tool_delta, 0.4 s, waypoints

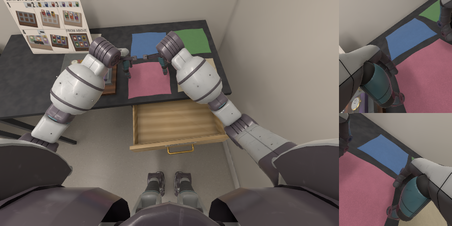R -29 590 548, 0 100 0, -10 0 100, 55, tips 21 20 153, 30 96 155, 5 96 154. L -225 593 525, 1 100 0, 11 -1 -99, 54, tips 22 -21 153, 30 -95 155, 5 -96 155. Base. Head 0 66. Camera 1522, 0 91 41, 100 0 0

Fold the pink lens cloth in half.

R497506548500500496500t500500500i500500500 L501499547501500497501t500501500i500500500m500500500 E499500
